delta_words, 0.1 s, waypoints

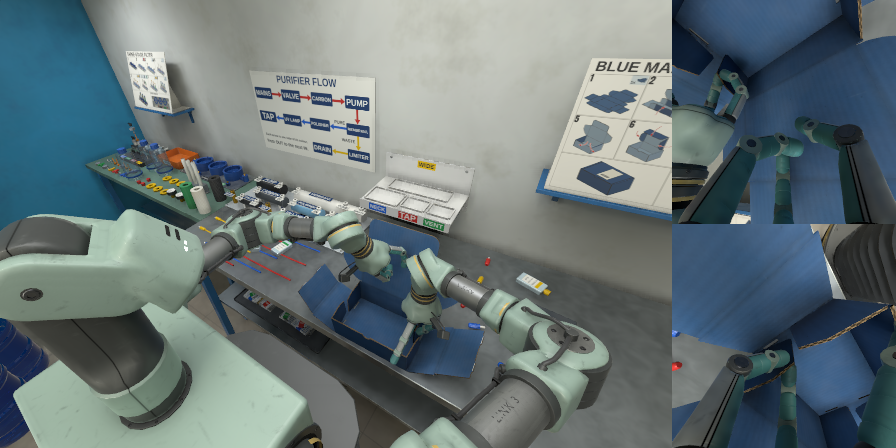R 164 726 479, 1 100 2, -98 1 20, 71, tips 0 -1 143, 101 60 122, -7 10 138. L 104 604 578, 51 83 22, -71 26 66, 35, tips 0 23 147, -13 7 129, -33 -21 146. Base. Camera 784, -5 59 80, 100 8 0

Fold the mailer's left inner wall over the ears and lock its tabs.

R right 1 down 8 away 1 tipaway 0 close 15t500509494i498500501m509487493 L right 17 down 11 away 26 tipleft 1 open 8t500500500i496502492m491501501 B500500500
